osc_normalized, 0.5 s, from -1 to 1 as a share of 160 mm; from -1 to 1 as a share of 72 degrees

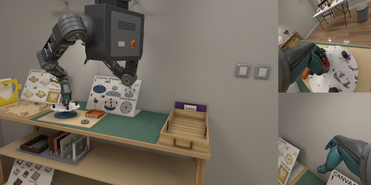R 515 -249 389, 52 6 -85, 50 -83 25, 48, tips 15 3 124, 15 90 125, 6 44 74, -10 40 66. L 443 21 99, 0 0 -100, 94 -35 0, 22, tips 14 -29 123, 24 -67 125, 5 -66 124, -10 -41 63. Base. Camera -767 862 533, 55 -81 -23, -82 -57 5

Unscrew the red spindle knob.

[0.000, 0.000, 0.000, 0.000, 0.000, 0.000, -0.01, 0.000, 0.000, 0.000, 0.000, 0.000, 0.000, 0.000, 0.000, 0.000, 0.000, 0.000, 0.000, -0.005, -0.002, 0.000, -0.001, -0.004, 0.801, 0.85, -0.009, 0.082, 0.045, 0.005, -0.040, 0.018, 0.002, -0.038, 0.020, 0.000, -0.003, -0.027, 0.000, 0.000, 0.000]
